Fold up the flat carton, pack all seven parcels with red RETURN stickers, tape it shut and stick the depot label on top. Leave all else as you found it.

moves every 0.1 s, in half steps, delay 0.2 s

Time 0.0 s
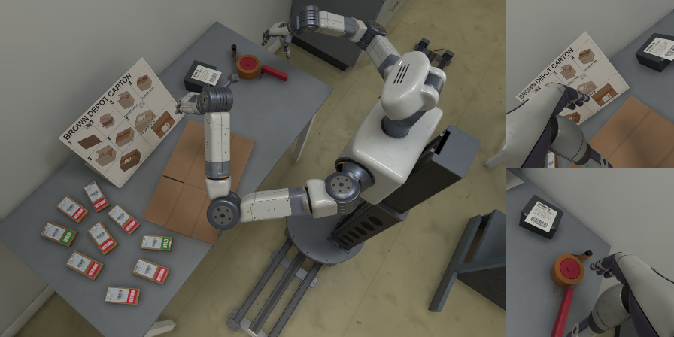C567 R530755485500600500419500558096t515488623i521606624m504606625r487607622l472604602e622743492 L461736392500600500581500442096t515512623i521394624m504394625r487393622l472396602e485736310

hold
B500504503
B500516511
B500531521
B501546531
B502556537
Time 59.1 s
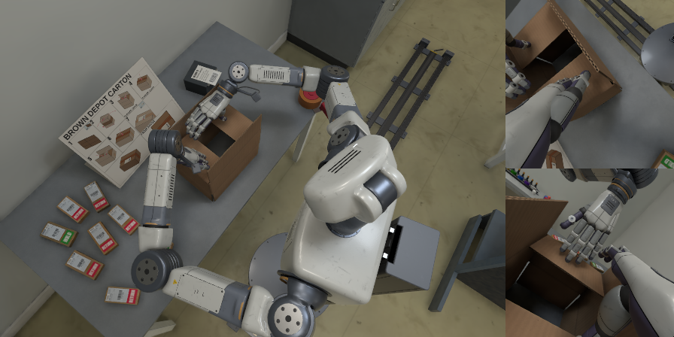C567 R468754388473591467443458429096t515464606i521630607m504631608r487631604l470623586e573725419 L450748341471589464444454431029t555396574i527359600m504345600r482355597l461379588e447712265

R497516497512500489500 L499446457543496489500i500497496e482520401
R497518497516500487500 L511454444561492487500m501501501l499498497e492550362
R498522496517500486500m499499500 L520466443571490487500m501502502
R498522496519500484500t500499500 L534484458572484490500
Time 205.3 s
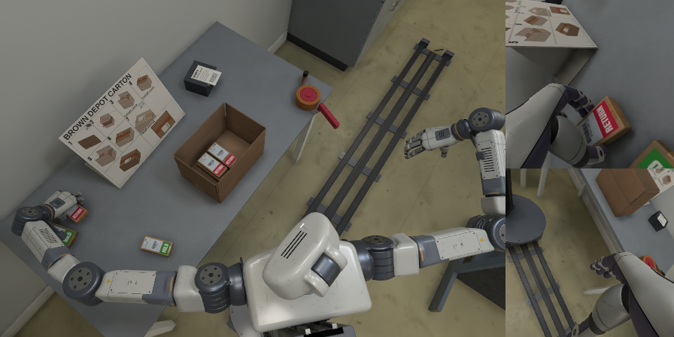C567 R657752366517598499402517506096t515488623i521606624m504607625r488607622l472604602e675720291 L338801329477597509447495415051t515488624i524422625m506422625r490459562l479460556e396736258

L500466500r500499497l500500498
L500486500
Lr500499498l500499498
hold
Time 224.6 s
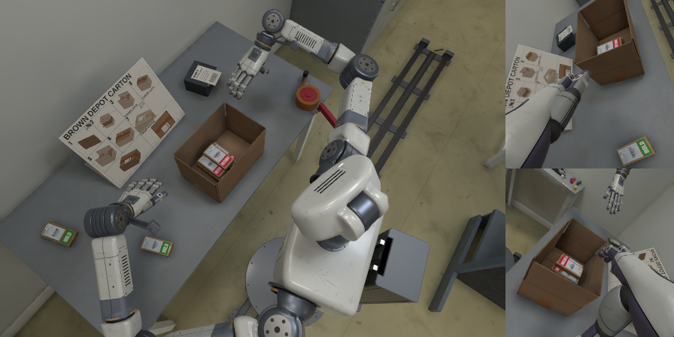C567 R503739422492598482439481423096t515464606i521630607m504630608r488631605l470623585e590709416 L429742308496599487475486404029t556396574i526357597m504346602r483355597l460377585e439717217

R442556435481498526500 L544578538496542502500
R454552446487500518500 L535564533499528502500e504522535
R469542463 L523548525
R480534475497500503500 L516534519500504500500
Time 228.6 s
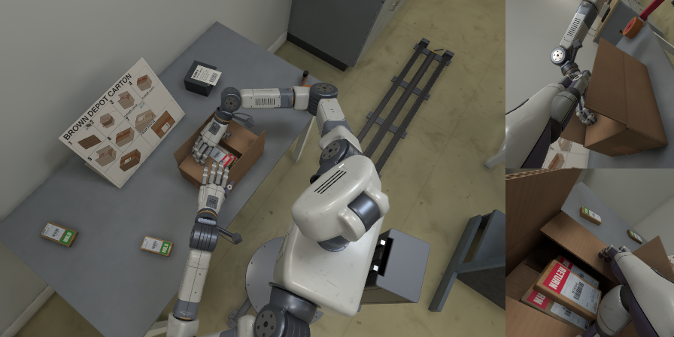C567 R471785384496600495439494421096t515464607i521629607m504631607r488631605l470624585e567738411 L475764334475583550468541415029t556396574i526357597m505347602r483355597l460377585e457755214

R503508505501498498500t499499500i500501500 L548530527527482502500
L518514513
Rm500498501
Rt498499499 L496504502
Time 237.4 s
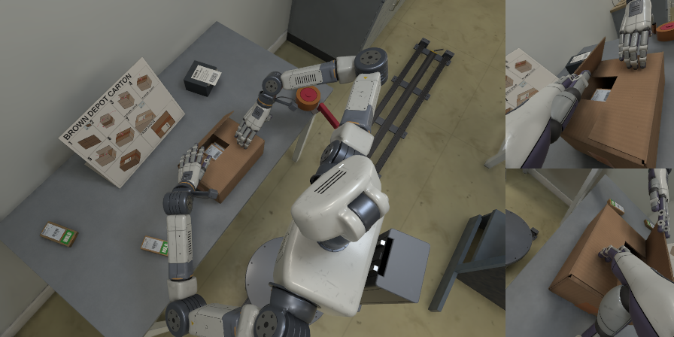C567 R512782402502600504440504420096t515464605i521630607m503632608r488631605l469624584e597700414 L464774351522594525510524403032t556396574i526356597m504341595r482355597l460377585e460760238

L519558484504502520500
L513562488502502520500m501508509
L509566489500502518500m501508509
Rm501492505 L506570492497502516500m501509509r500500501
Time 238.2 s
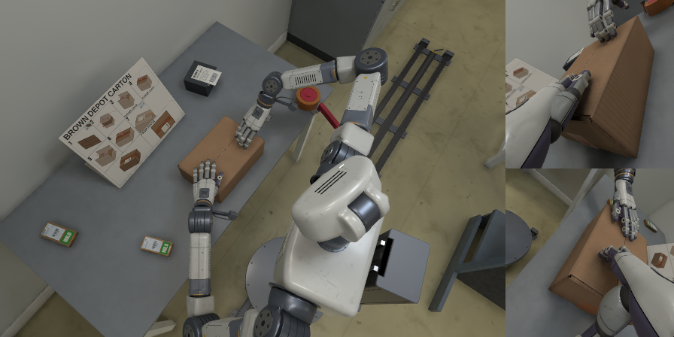C567 R512782402502600504439504421096t515464605i521630607m503631608r488631605l469624584e597700414 L469794347500594534502534406030t556396574i526356596m504346600r482354597l460377585e471769227

Rm502491505 L501516498m502510511r501503504
Li501503503m502511512r501504505
Li501503504m502512513r501505505
Li501504504r501505505
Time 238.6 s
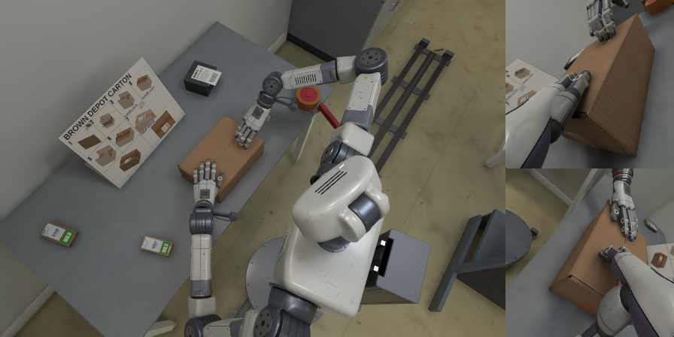C567 R512782402502600504439504421096t515464605i521630607m503631608r488631605l469624584e597700414 L469795347499594535502535406032t556396574i526355594m504344599r482353596l460377585e472770226

Li501504504m502512513r501504504
Rm502490505 Li501504504m502512512r501503503
Lm502512512
Lm502513512
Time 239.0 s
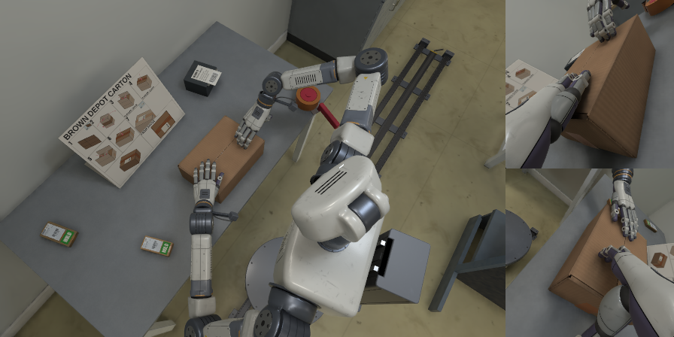C567 R512782402502600504439504421096t515464605i521630607m504631608r488631605l469624584e597700414 L469794347499594535502535406030t556396574i527356596m504345601r482354596l460377585e472770226

Li500504505m502512512
Lm502513512
Rm502490505e497512500 Lm502513513r500503503
hold
Lr500503504
Rm502490505e497508500 Li501504505m502513513r501504504
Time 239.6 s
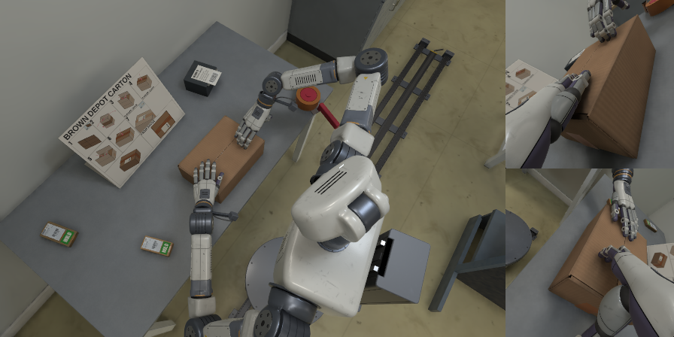C567 R512782402502600504439504421096t515464605i521630607m504631608r488631605l469624584e597700414 L469794347499594535502535406030t556396574i527356596m504346601r482355597l460377585e472770226

hold
hold
Li501503503m502514513r501503504
hold
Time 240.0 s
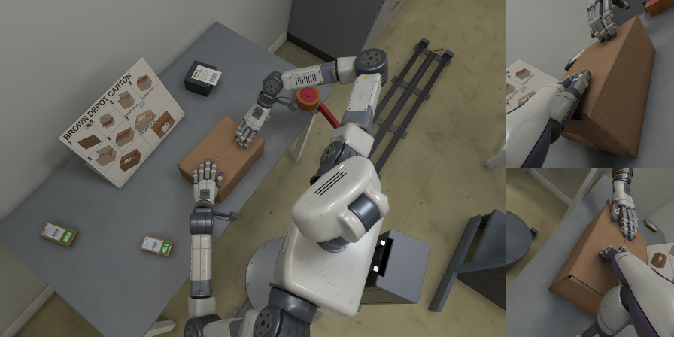C567 R512782402502600504439504421096t515464605i521630607m504629608r488631605l469624584e597701414 L469794347499593536502536407030t556396574i527356597m504346601r482356597l460377585e471771227

Rm501492505e496508502
Re496506502 Li501504504
Re496506502 Lm503514513
Re496506502
Rm501494505e496506502
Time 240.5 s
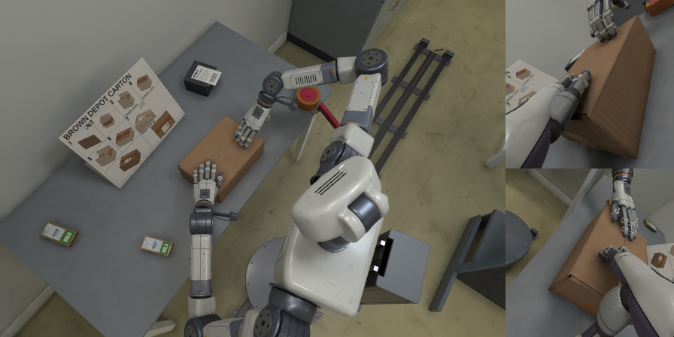C567 R512782402502600504439504421096t515464605i521630607m505629609r488631605l469624584e597701414 L469794347499593536502536407030t556396574i527357597m504346602r482355598l460377585e471771227

R503508503m500494504e496506502
R503496503e505518497 Le496496505
R503482503504498493500e505514497 Lr500503503
R508466509498498490500m500495504e508510496
R516454519489496488500m500495503e505506497
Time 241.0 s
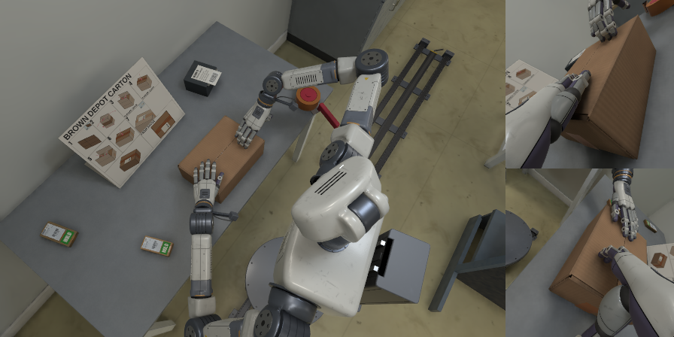C567 R512781402502600504439504421096t515464605i521630607m504629609r488631605l469624584e597701414 L469794347499593536502536407029t556396574i527357597m504347602r483355598l460377585e471771227

R536460541473496482500m500501499e500506500
R560476562457496479500m500505497e490508505 Lr500502503
R584504571450500484500m500506496e495508503 Lm502513513
R599524566454508490500e501502498
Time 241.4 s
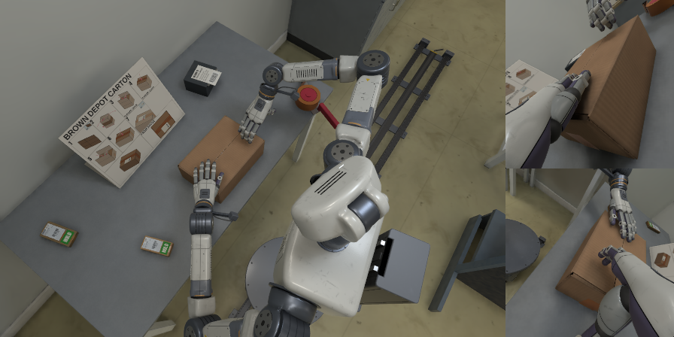C567 R518775407510599493441501419096t515464606i521630607m504625612r488631605l469624584e598702414 L469794347499593536502536407029t556396574i527357597m504347602r482356598l460377585e471770226

R614528563464516496500e526510488 Li500503503r500501502e499496504
R617528557479520500500
R628530559492526504500 Lr500501501
R643538564499532504500 Li500503504r500503503
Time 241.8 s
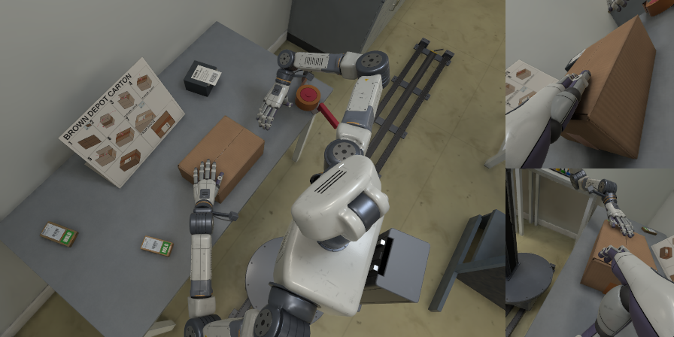C567 R535778418514593467437483424096t515464606i521630607m504630608r488631605l469624584e599702414 L469794347499593536502536407030t556396574i527357597m504346602r482355598l460377585e472770226

R634534559509530508500 Lr500502501
R619530554516526509500e563516459
R615532547518522513500e560522454 Lr500501500
R617538542517520520500e552530455 Lm503512512r500501500
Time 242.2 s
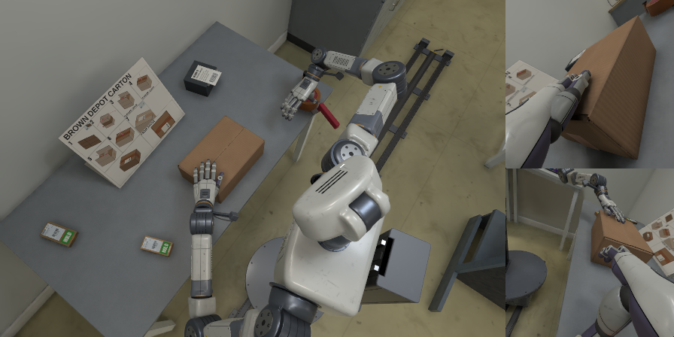C567 R561784430502594466424479438096t515464606i521630607m504630608r488631605l469624584e611705407 L469794347498593536502536407029t556396574i526356597m504347603r482356599l460377585e472770226

R616540527514516527500e544550454 Li501503503m503512511r500501499
R606544514510514532500e536578452 Lr500501499
R582540499506510534500e522586456 Lr500500498
R562534492504506529500e507576467 Lr500499497
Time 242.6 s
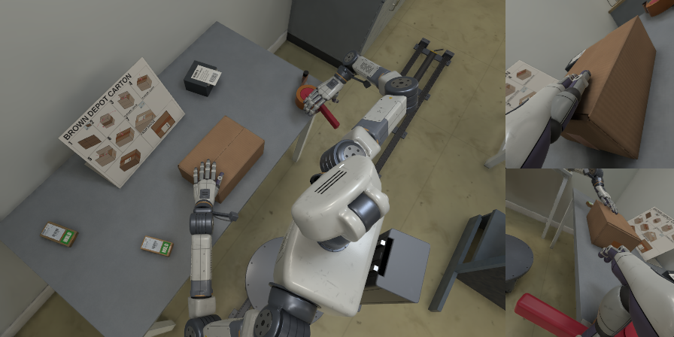C567 R584791437484596477420473446096t515464606i521630607m504630608r488631605l469624584e622711398 L469794347498593536502536407029t556396574i527356597m504347603r482356599l460377585e472770226

R536520491501504517500e501548483 Lr500498496
R514510496499502507500 Lr500498495
Li500504504r500497494
Lr499497493
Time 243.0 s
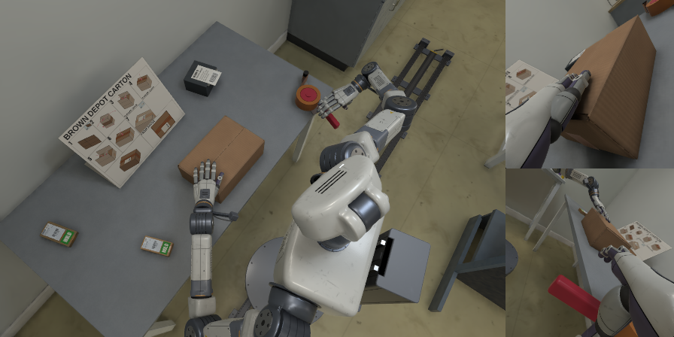C567 R594797436466592480423461449096t515464606i521630607m504630608r488631605l469624584e625726391 L469794347498593536502536407030t556396574i527356596m504347602r482355598l460377585e472770226

Li500504505r499500500
Lr500500502
Lm502514513
Rt500502503i500497503m500499501 Lr501503504
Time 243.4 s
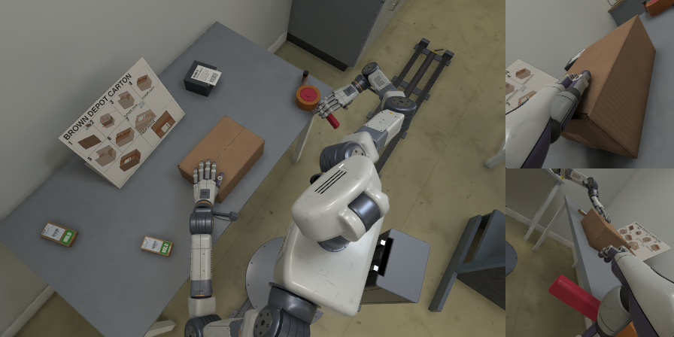C567 R594797436466592479423460449096t515464606i521630607m504630608r488631605l469624584e625727391 L469794347499593535502535407030t556396574i527356596m504346601r482352593l460377585e472770226

R499500502t502507508i500490509m500494505r500497503l500500501 Li501504504
Rt502514513i500483514m500486512r500493507l501495506 Lm502514514r500502502
Rt500518513i500483512m500484513r500483513l501489511 Lr500501501
Rt499517509i500485508m500483511r500481513l501487513 Li500504505r500501502
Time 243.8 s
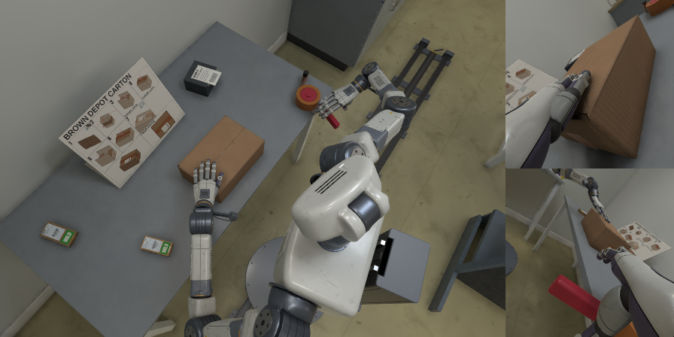C567 R594797436466592479423461449096t516468611i521624613m504627611r488630606l469624585e625727391 L469794347499593536502536407030t556396574i527356597m504346601r482355596l460377585e472770226

Rm500488506l502486511
Ri500495502r500491505l501491507 Lm502515514
Rl501494504 Lr500501501
Li500505505r500502502
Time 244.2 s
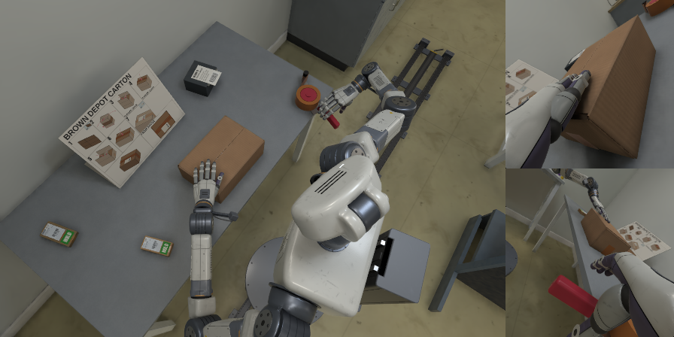C567 R594797436466592479423461449096t516487622i521607624m505608625r488610620l471608600e625727391 L469794347499593536502536407030t556396574i527356597m504346601r482354597l460377585e472770226

R499502502t500508501i500493501m499495500r500494500l501496503
R494508500500498500500t500517501i500484501m499487500r500488500l501491505 Li500504504r500501501
R491514498501496498500t500517501i500485501m500487500r500489500
R485528496501496498500t499514500i500488500m500488500r500489500l500490504e491528498 Li501504503
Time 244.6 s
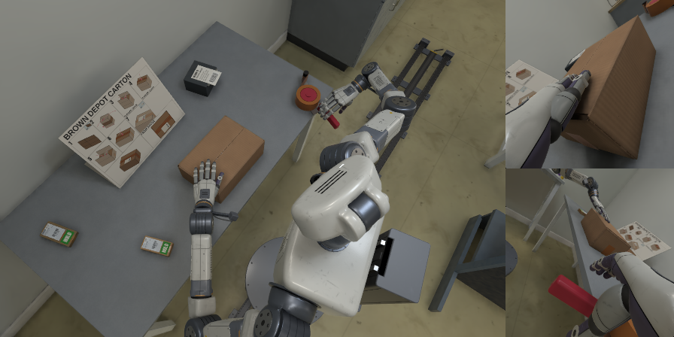C567 R594797436466592479423461449095t516492624i521601625m504604625r488603622l472603603e625727391 L469794347499593536502536407029t556396574i527357597m504347602r482355597l460377585e472770226

R481542494500496500500t499506500i500495500m500488500r500489500l500489503e481546494
R478552492500496500500t500505500i500495500m500494500r500489500l500491502e475556495
R478554492i500496500m500495500r500496500l500495501e477548493 Li501503503
R481552489t500504500i500498500m500499500r500496500l500498500e480544493 Li500502503
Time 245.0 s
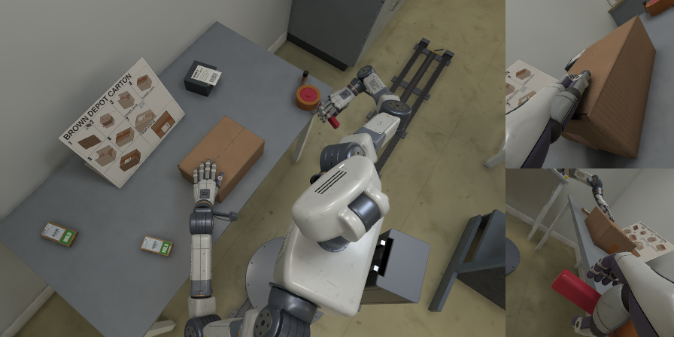C567 R591803435467592479425461447063t515508624i521587625m504587625r488588622l473588609e622732391 L469794347499593536502536407029t556396574i527357596m504346602r482355597l460377585e472770226

R482544490t501515499i500493500m500496500r500498500e481540492
R488536492t500504500i500498500m500499500e482532493 Lm503515514r500502502
R490530494t500497500m500498500e484526494 Li500505505
R493520496i500502500e488518495
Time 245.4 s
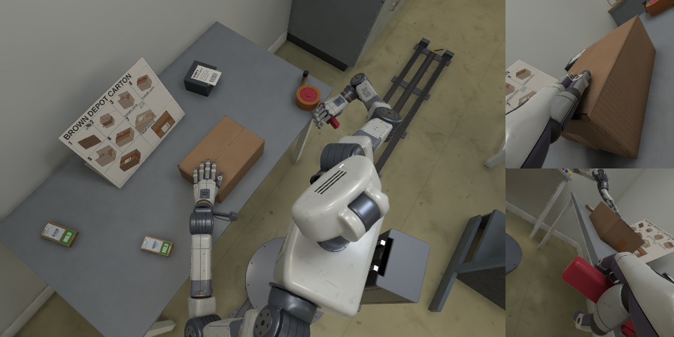C567 R587813433468592479425461446049t516518624i521581625m504583625r488583622l473585609e618741389 L469794347499593536502536407030t556396574i527356596m504346602r482355597l460377585e472770226

R494512498e491514495
R497506500e497508497 Li500505506
hold
hold
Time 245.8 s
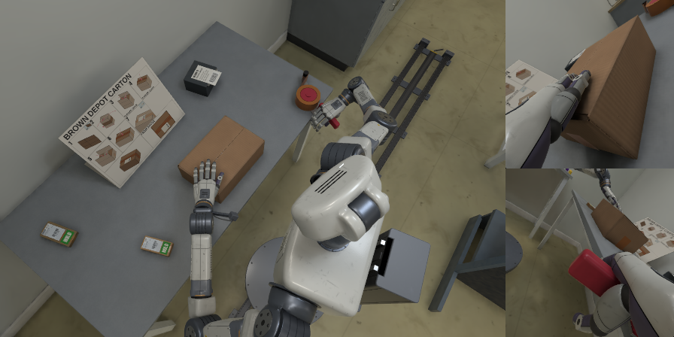C567 R586816432468592479425461446055t515512624i521582625m504582625r488583622l473585609e615745388 L469794347499593536502536407029t556396574i527357597m504347602r482355597l460377585e472770226

Li501504505
hold
Rt515498500i500488500m500489500r500488500l499490501
Rt516498500i502493502m499492503r497490501l498485501 Li500503503
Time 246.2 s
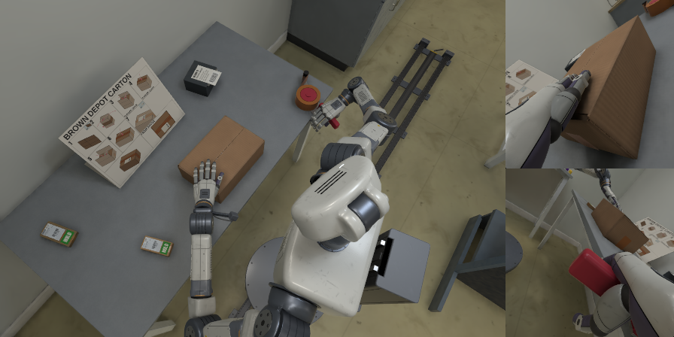C567 R586816432468592479425461446055t515512624i521582625m504582625r488583622l473585609e615745388 L469794347499593536502536407029t556396574i527357597m504347602r482355597l460377585e472770226

Rt515498500i502484498m500485496r498484497l499485501
Rt514499499i501484497m501485495r500485496l500485499
Ri500484496m501485494r502485495l503486498 Li500504504
Rt506500499i499485495m501486493r502486494l504487497
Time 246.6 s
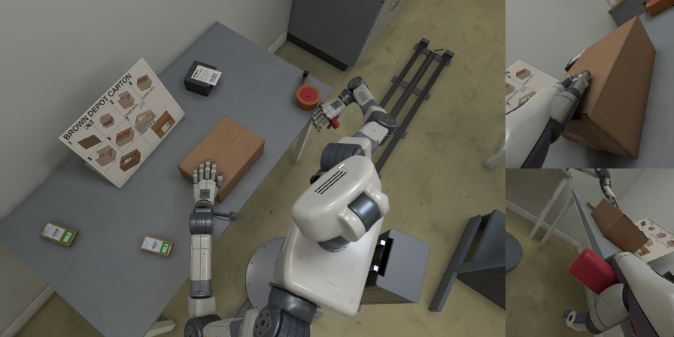C567 R586816432468592479425461446044t532509624i522568625m504569624r486568621l471569610e615745388 L469794347499593536502536407030t556396574i527357597m504346602r482355597l460377585e472770226

Ri499485493m500487492r502487493l505488496
Ri498486493m500487492r502487492l505488495
Ri498487492m500488491r502488492l504489494 Lr501501502
Ri498488491m501489490r501489491l504489493
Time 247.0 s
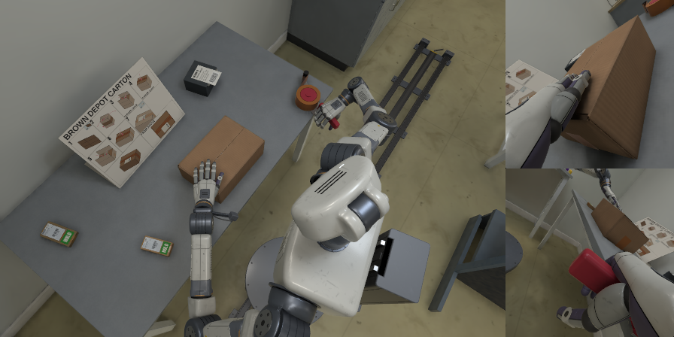C567 R586816432468592479425462446025t540509623i522547618m504550615r488550613l476552606e615745388 L469794347499593536502536407029t556396574i527357597m504346602r482355597l460377585e472770226

Rm501490490r502490490l504490493
Ri499495494m500491489r502490490l505491492 Lm503516514r500500501
Ri500497496m500492489r501491489l504491491 Lr500501501
Rt499514500i500500497m500498494r500498494l501501498
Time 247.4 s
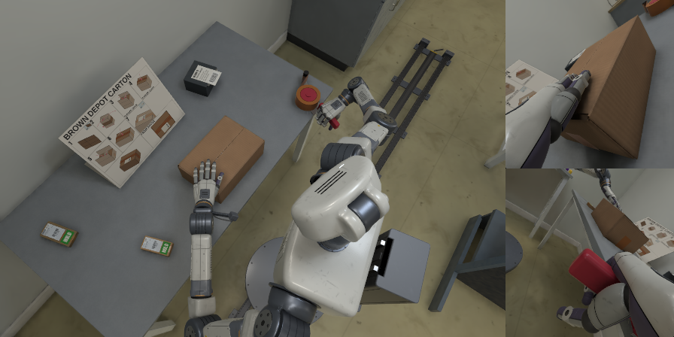C567 R586816432468592479425461446011t540509623i519534609m505536603r491535601l480538598e615745388 L469794347499593536502536407029t556396574i527357597m504346602r483355597l460377585e472770226

Rt498522501i500499496m500495490r500494489l503497494 Lr500502502
Rt498520500i500498495m500496490r501494488l504495492 Lr500501500
Ri500498495m500496490r501494488l504494491 Li500503503
Ri500498495m500499493r500498491l503497493
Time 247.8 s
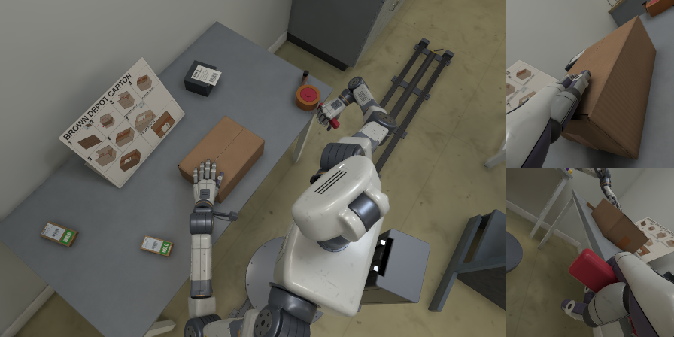C567 R586816432468592479425461446000t539524624i519532603m505529591r491528589l481532590e615745388 L469794347499593536502536407029t556396574i527357597m504347602r483356599l460377585e472770226

Rt500502500i500499495m500501495r500500494l503499495 Lm502515514r500500499
Rt502502499i500499496m500502496r499501495l503499494
Rt502498499i500499495m500502496r499501495l503498493 Lr500500499
Rt502494500i500500496m500502496r499501495l503498493 Lm502514513r500500498
Rt502494500i500500496m500502496r500502496l503498492 Lr499500498
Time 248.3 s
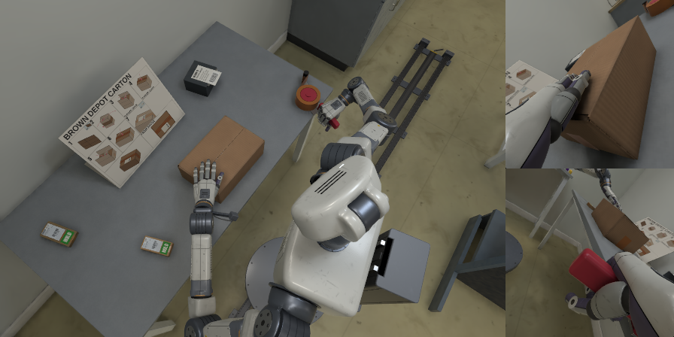C567 R586817432468592479425461446000t538532623i519530596m505528580r492525577l482527581e615745388 L469794347498593536502536407029t556396574i527357597m504347602r483356599l460377585e472770226

Rt500502500i500500496m500502496r500502496l503499493 Lr499499497
Rt498505500i500500495m500502495r499502496l503500494 Lr499498496
Ri500500495r499502496l503501495 Lm503514513r500498495
Rt498502501i500500495m501502495 Lr500497494
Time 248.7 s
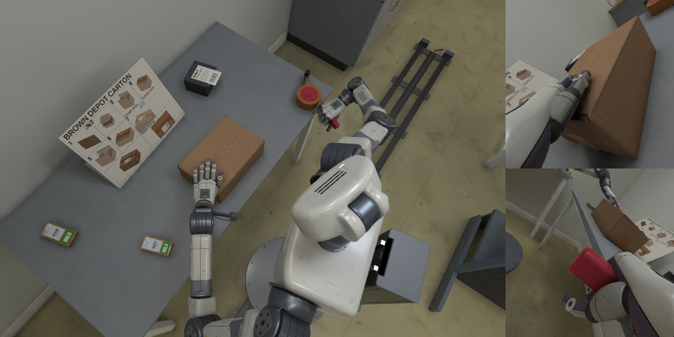C567 R586817432468592478425461446000t541527623i519529591m505530576r492526573l482526575e615745388 L469794347498593536502536407029t556396574i527357597m504347602r482356599l460377585e472770226

Ri500500495l503501495 Li501503504m503514513r500497494
Ri500500495 Lr500500501
Li501503504r500501503
Lr500503504
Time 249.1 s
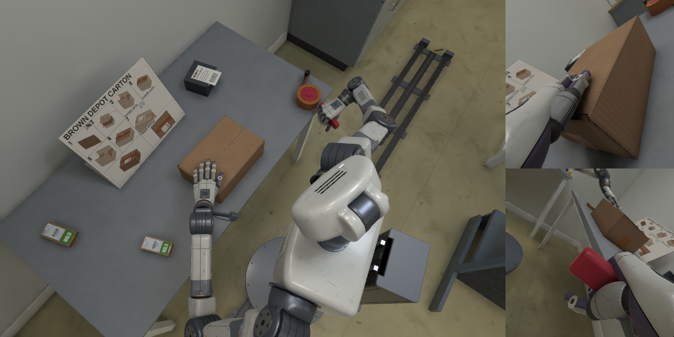C567 R586817432468592478425461447000t539531623i519530586m506531575r492527573l482527574e615745388 L469794347499593536502536407029t556396574i527357597m504347602r482353593l460377585e472770226

Li500502503r500502503
Li500503503
Li500504504
Li500504505r500501500
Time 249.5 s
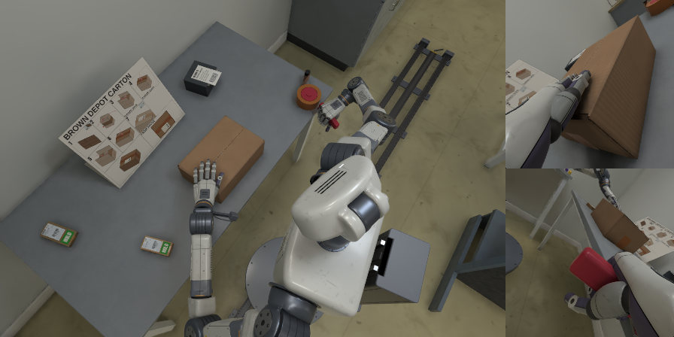C567 R586817432468592478425461447000t539531624i519531584m506531575r492527573l482527574e615745388 L469794347499593536502536407030t556396574i527356597m504346602r482354596l460377585e472770226

Rt502501499i500500495m499502496r499502495l502501496 Li500503503r500501501
Rt502497499 Li500502502
Rt502496499i500501495 Li500503503
R499498504t499501500i500501495 Li501502502
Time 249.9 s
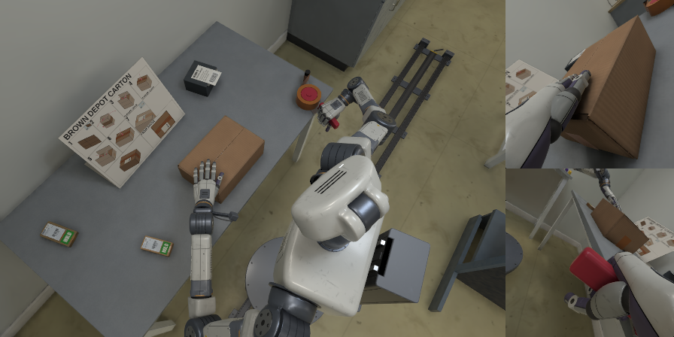C567 R586817432468592478425461447000t540531624i519531583m506531575r492527573l482527573e615745388 L469794347499593536502536407030t556396574i527356597m504346602r482355597l460377585e472770226

Rt497503501i500501496m500502495
Ri500502496 Lm503514514
Ri500502496 Li500501501
hold
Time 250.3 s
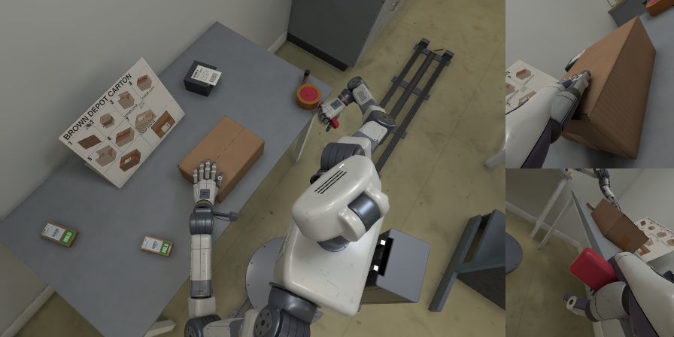C567 R586817432468592478425461447000t540530623i519532577m505532575r492527573l481528573e615745389 L469794347499593536502536407029t556396574i527357598m504347602r482355597l460377585e472770226

Li500501500
Li501501500m503515514
Li501501499
Rt500501500 Li501500498
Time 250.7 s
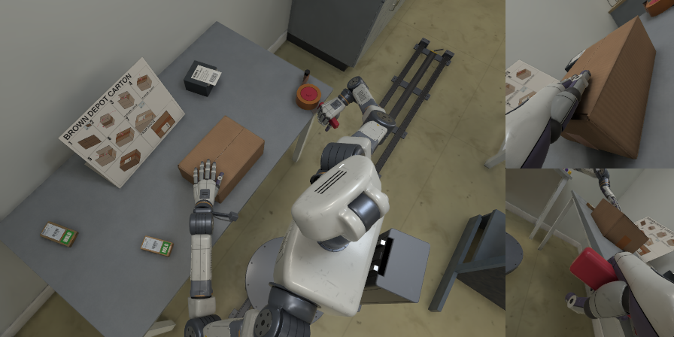C567 R586817432468592478425461447000t538532624i519533576m505532575r492527572l481528573e615745389 L469794347499593536502536407029t556396574i527357598m504347602r482355597l460377585e472770226

Li501499497m502515513
R500498500t500500499 Li501499496
R500484500 Li501498495m502514512
R499466502e521498481 Li501498495
R496444507501502498500e528490479 Li501499496
R497426516501506493500 Li500501500m503515514
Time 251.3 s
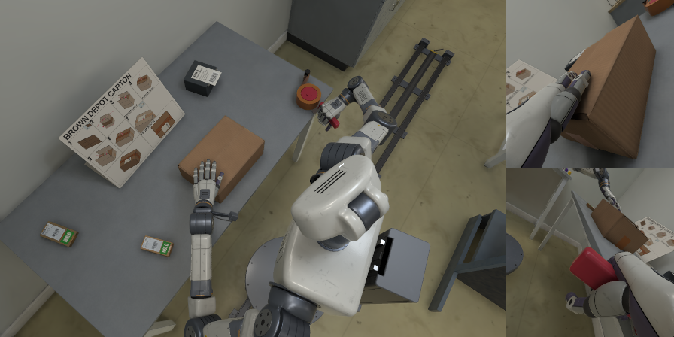C567 R586815432468592478425461447000t538532623i519534576m505532575r492527572l481528573e615745388 L469794347499593536502536407031t556396574i527354592m504346601r482355597l460377585e472770226

R493416536497512479500 Li500503503
R486410559494520464500 Li500503505
R475412581493530449500 Li500503505
R468412596494538442500e482414564 Li500504506m503516515r501502501
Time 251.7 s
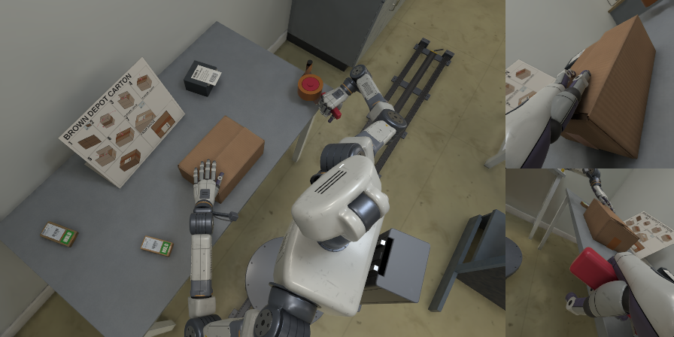C567 R586801436477594477418468452000t538531623i519534576m505532575r492527572l481528573e621740387 L469794347499593536502536407032t556396574i527353589m504346601r482354597l460377585e472770226

R462416604498546438500 Li500504506
R456416607502552436500 Li500504506r501502502
R450416605509556440500 Li500504506r500502502
R446414601515558442500 Li500504506
